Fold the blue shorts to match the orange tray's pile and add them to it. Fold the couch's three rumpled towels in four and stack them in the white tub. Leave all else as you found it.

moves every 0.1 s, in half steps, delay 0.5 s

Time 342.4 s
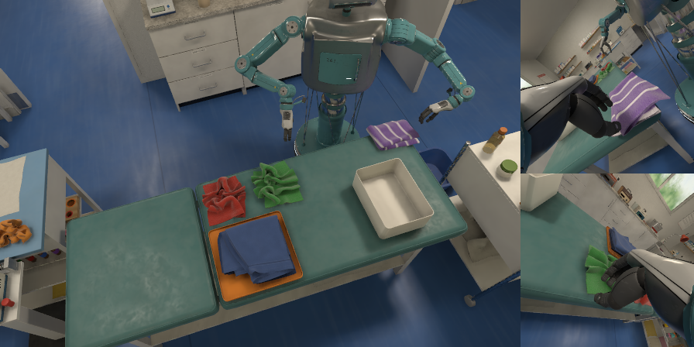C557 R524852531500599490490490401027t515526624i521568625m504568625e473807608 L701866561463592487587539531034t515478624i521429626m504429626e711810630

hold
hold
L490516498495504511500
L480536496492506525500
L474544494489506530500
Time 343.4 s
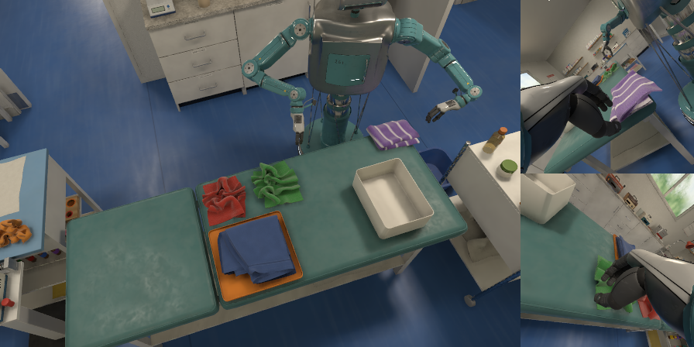C557 R530852528500599490492490401027t515526624i521568625m504568625e475807605 L704871562452586484581550529034t515478624i521429626m504429626e711816625

hold
hold
hold
L494506510501500503500t500505500i500494500m500494500
L485510524500500506500
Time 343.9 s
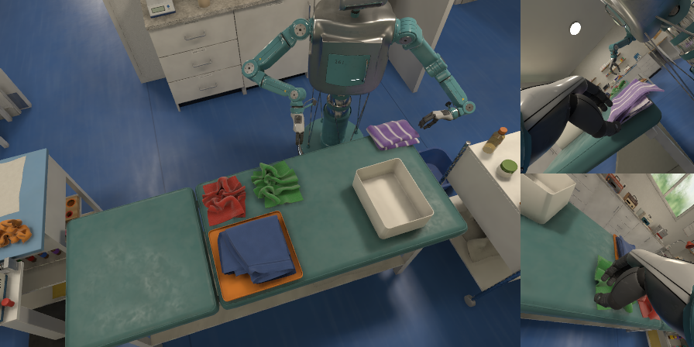C557 R530852528500599490492490401027t515526624i521568625m504568625e475807605 L697879561434573481570569520034t515478624i521429626m504429626e707822612

L476516542499500508500
L471518553498500510500m500499500
L466518560499500508500e489504547
L465518557e489500552
L469514552499500502500
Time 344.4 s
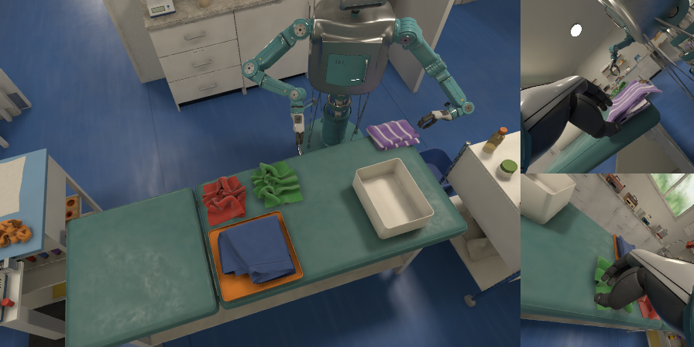C557 R530852528500599490492490401027t515526624i521568625m504568625e475807605 L696880563433572481569570520041t515481624i521425626m504424626e706822613

L473512543
L480508533499500502500
L486506522499500502500
L493504512
hold
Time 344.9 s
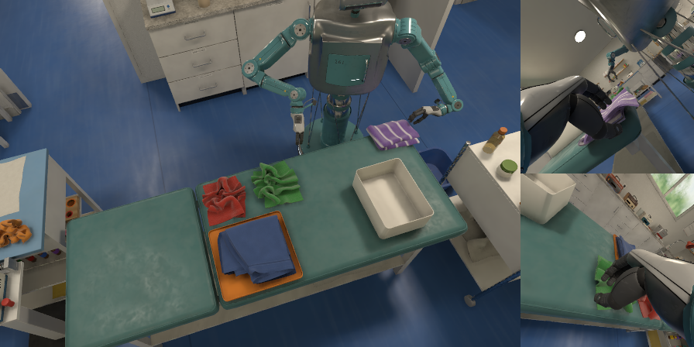C557 R530852528500599490492490401027t515526624i521568625m504568625e475807605 L688884576429568480565573519044t515483624i521423626m504423626e703823623

hold
hold
L493498497499500502500
L484498496
L480500496499500502500
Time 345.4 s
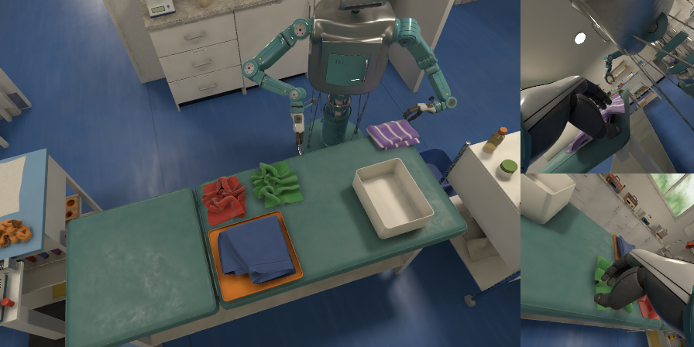C557 R530852528500599490492490401027t515526624i521568625m504568625e475807605 L684885583429567479564574519044t515483624i521423626m504423626e701824629

L483500495
L483500495499500502500
L483500495499500502500
L481500494
L481500494499500502500i500501500
L480500496
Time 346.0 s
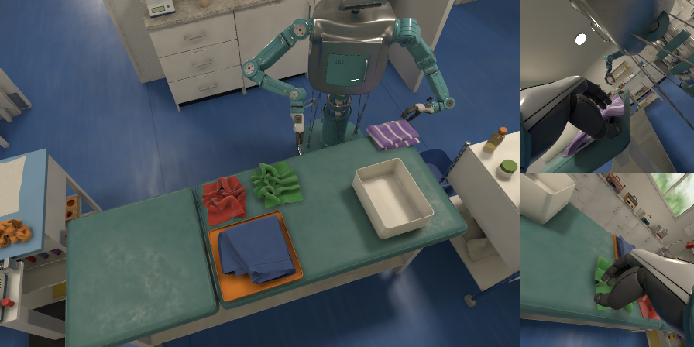C557 R530852528500599490492490401027t515526624i521568625m504568625e475807605 L681885582428566479563575518044t515483624i521423626m504423626e699824631

L483500495499500502500
L483500495
L483500495499500502500t500498501i500502500m500503500
L483500495t500496500i500503500m500502500
L483500495499500502500t500498500m500502500
